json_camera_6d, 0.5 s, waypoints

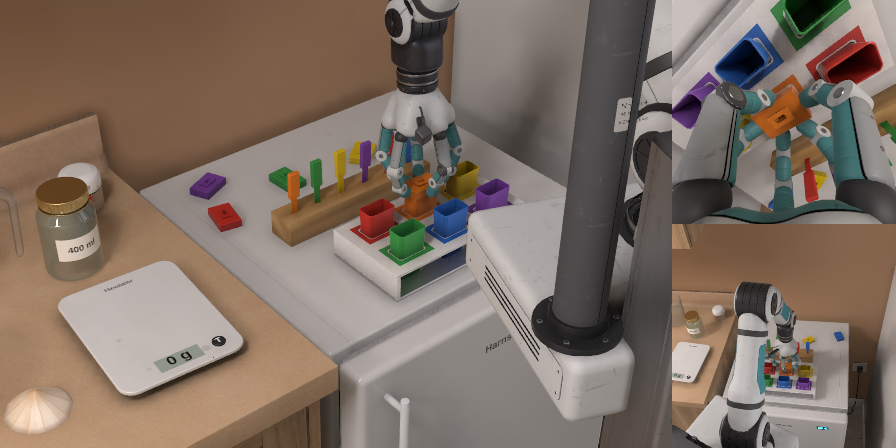R 124 -63 1661, 5 88 47, -59 -35 72, 32, tips 0 -28 147, 32 -6 145, 13 17 144, -14 18 144, -32 -8 145. Base. Camera 1001, -1 -82 -57
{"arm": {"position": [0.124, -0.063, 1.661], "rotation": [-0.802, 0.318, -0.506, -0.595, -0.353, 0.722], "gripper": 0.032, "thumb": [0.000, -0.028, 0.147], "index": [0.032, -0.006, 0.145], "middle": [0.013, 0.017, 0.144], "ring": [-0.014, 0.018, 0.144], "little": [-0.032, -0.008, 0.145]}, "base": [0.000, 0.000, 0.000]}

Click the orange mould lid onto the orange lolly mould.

{"arm": {"position": [0.124, -0.052, 1.672], "rotation": [-0.802, 0.339, -0.491, -0.596, -0.404, 0.694], "gripper": 0.017, "thumb": [0.000, 0.003, 0.128], "index": [-0.005, -0.009, 0.125], "middle": [0.016, -0.002, 0.135], "ring": [-0.015, 0.001, 0.137], "little": [0.003, -0.007, 0.126]}, "base": [0.000, 0.000, 0.000]}
